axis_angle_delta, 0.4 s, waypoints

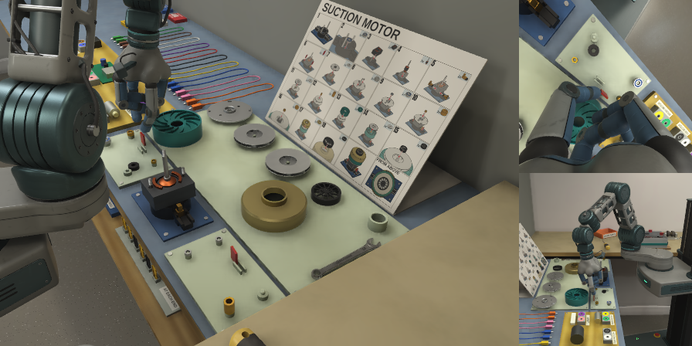R 461 143 869, -17 4 -99, 22 98 0, 30, tips 0 -25 158, -15 0 128, 0 24 158, 23 0 97. Base. Camera 22 -642 1349, 58 57 -58, 71 -71 1

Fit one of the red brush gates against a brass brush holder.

position: -0.1 0.0 -3.2; rotation: 0.01 0.03 -1.00 1.2; gripper: 3.1; thumb: 0.0 0.0 0.0; index: -0.3 0.0 -0.3; middle: 0.0 0.0 0.0; ring: 0.1 0.0 0.1
base: 0.0 0.0 0.0
